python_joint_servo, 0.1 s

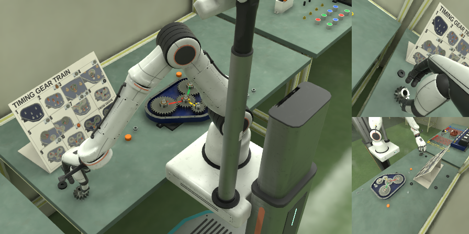R joints -64 24 121 -74 47 112, 392 399 60, 0 0 -100, 99 -17 0, 46, tips 21 33 177, 34 100 178, 9 100 178, -14 57 94, -31 55 84. Torso joints 540. Base. Camera -569 937 1322, 51 -54 -67, -73 -68 0
arm.servo_j([-1.111, 0.419, 2.120, -1.295, 0.828, 1.949])
arm.gripper.move(0.046)
arm.move_thumb(0.021, 0.033, 0.177)
arm.move_index(0.034, 0.100, 0.178)
arm.move_middle(0.009, 0.100, 0.178)
arm.move_ring(-0.014, 0.057, 0.094)
arm.move_little(-0.031, 0.055, 0.084)
torso.move(0.540)
base.move(0.000, 0.000, 0.000)

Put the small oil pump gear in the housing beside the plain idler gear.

arm.servo_j([-1.111, 0.429, 2.116, -1.298, 0.828, 1.957])
arm.gripper.move(0.044)
arm.move_thumb(0.021, 0.035, 0.177)
arm.move_index(0.034, 0.098, 0.178)
arm.move_middle(0.009, 0.098, 0.178)
arm.move_little(-0.030, 0.055, 0.084)
